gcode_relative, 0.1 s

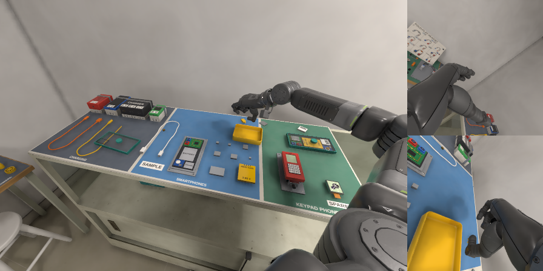R 509 -522 70, 30 -17 -94, 89 40 21, 24, tips 16 20 106, 16 73 108, 7 44 74, -10 40 66, -21 40 59. L 411 405 377, 80 -60 -1, -59 -80 -5, 96, tips 15 12 123, 21 -106 124, 4 -106 125, -13 -107 122, -28 -104 102. Base. Head -32 39. Camera 64 -46 469, 66 -41 -63, -52 -85 0

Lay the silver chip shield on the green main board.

T1 G91 G1 X-4.7 Y-24.0 Z-1.2 A1.1 B1.6 C-2.3 S23.8
T2 G91 G1 X-0.3 Y-0.3 Z0.2
